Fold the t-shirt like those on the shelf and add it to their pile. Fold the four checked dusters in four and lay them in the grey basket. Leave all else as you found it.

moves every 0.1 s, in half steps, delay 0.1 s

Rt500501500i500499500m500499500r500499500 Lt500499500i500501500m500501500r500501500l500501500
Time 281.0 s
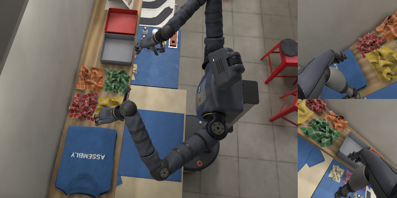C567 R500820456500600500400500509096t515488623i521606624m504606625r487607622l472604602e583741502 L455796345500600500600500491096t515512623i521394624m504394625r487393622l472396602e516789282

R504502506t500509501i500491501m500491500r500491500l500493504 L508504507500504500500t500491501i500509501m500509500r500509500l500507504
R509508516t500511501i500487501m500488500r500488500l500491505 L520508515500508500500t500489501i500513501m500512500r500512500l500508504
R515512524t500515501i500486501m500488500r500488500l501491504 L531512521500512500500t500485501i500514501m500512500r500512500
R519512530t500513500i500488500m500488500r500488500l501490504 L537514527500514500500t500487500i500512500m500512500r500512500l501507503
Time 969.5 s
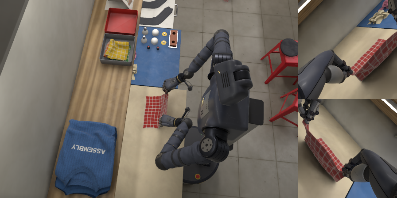C567 R538915437480598493407479469000t514543625i522553627m504549627r487547622l472549609e615820487 L531915380480598508591521464000t511452622i521452625m503447628r488452621l473451609e525846301

R520530496503504491500 L518528498496500492500e516512501
R517526499503504491500 L518526498498500493500e511506504
R513522498503504492500 L515522499498500493500
R511516498502504494500 L511516499498500493500
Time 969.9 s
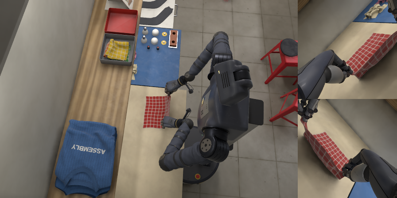C567 R542922436486599496405485472000t515543625i522554627m504549627r487547622l472549609e614823485 L535922379486599506592515464000t511452622i521452625m503447628r488452621l473451609e530850300

R506508500 L504508499
hold
L500500500
hold
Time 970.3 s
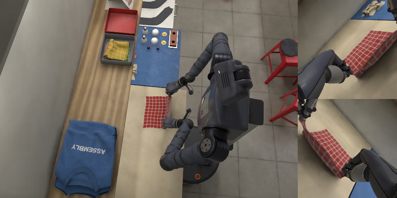C567 R544924436488599497404488474000t515543625i522554627m504549627r487547622l472549609e614824485 L537924379489599505592512464000t511452622i521452625m503447628r488452621l473451609e530850301

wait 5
R485502501501500496500 L487504500499500497500
R472508503502500494500 L472508501498500495500
R459510503503500492500 L461510504497500490500
R455512502502500488500 L456512504496500488500
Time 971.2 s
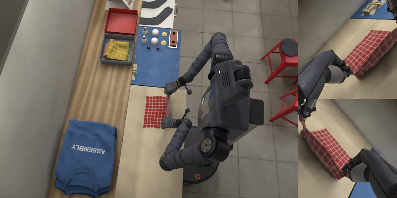C567 R541925436490600498404490474000t515543625i522554627m504549627r487547622l472549609e610824485 L534925380490599504593510464000t511452622i521452625m503447628r488452621l473451609e529849300

R454512503504500489500 L454512503495500490500e475482504
R457510502504500489500 L459512503495502490500
R461508502502500488500 L463508502496500488500
R463508502502500488500 L466508501498500489500
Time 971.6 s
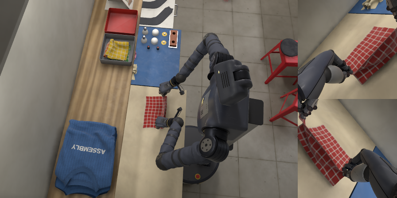C567 R532928437499600500403499474000t515543625i522554627m504550627r487547622l472549609e598826485 L525928380499600501593501463000t511452622i521452625m503447628r488452621l473451609e525846301

R466508501501500485500 L466508501498500487500
R468508500501500485500 L468508500498500487500
R468508500500500487500 L468506500500500487500
R470508500500500487500 L468508500500500487500e482484504
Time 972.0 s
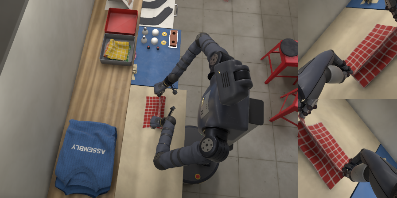C567 R524930437509600501404509474000t515543625i522554627m504550627r487547622l472549609e586826485 L518930381509600499593491463000t511452622i521452625m503447628r488452621l473451609e521843301

R470508500498500487500 L470508500498498487500
R472508501500502487500 L470508500498498487500
R472510501500502487500 L472512501500500487500
R471514499500500487500 L470514500499500489500
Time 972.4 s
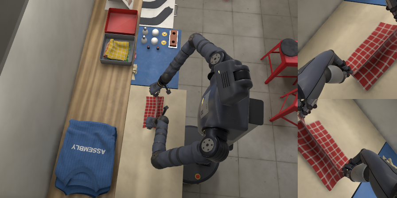C567 R518932437518598500405518474000t515543625i522554627m504550627r487547622l472549609e575824483 L512932381519598498591481464000t511452622i521452625m503447628r488452621l473451609e518840302

R468516500500500487500 L470516500498500489500
R470518500503500486500 L470518500498500489500
R473518499502502488500e444494472 L473518499498500489500
R475516498501502490500e450496472 L475516500499498489500
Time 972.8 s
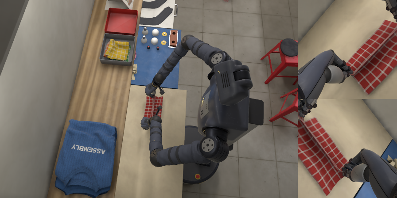C567 R512935438528596501407528474000t515543625i522554627m504550627r487547622l472549609e563823478 L506935381528596497589473464000t511452622i521452625m503447628r488452621l473451609e517839305

R479512499501500492500 L479512499499498491500
R485510499500500494500 L486510497498500493500
R492506499 L492506499
hold
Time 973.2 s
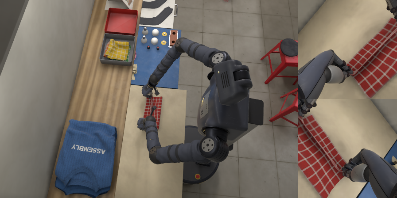C567 R507938437535594501409534475000t515543625i522554627m504550627r487547622l472549609e554823473 L501938381535594496587466465000t511452622i521452625m503447628r488452621l473451609e516838308

hold
hold
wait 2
L503500499
hold
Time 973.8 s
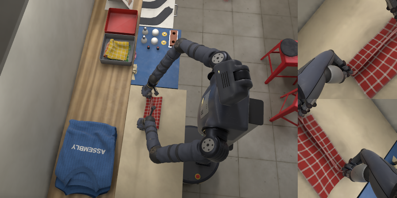C567 R507938437535594501409534475000t515543625i522554627m504550627r487547622l472549609e554823473 L501938381535594496587466465000t511452622i521452625m503447628r488452621l473451609e516838309

hold
L500500500
hold
R499500502501500498500 L500502500
R497504501 L496504501499500497500
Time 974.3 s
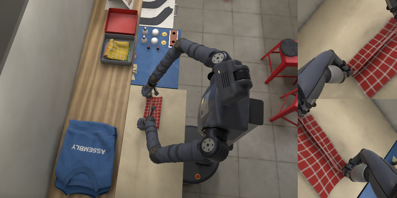C567 R507938437535594501409534475000t515543625i522554627m504550627r487547622l472549609e554823473 L501939381535594496587466465000t511452622i521452625m503447628r488452621l473451609e516838308

R494508500501500496500 L489508501
R491514501503500492500 L485512501498500495500
R487514500503500492500 L485516501496500492500
R489514501503500492500 L484514503498500493500
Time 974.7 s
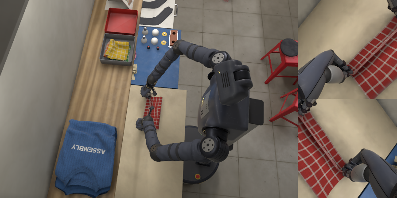C567 R506941438539592502411538476000t515543625i522554627m504550627r487547622l472549609e551824470 L499941381538592494586462466000t511452622i521452625m503447628r488452621l473451609e517839311

R491514501502500494500 L485512501498500495500
R492510499501500496500 L489510501498500495500
R496506501i498487495 L491506501i499508497
R497502501501500498500t501508497i499493498m500500498r500505500l499505501 Lt505498499i500501499m501503497r499495501l498495501
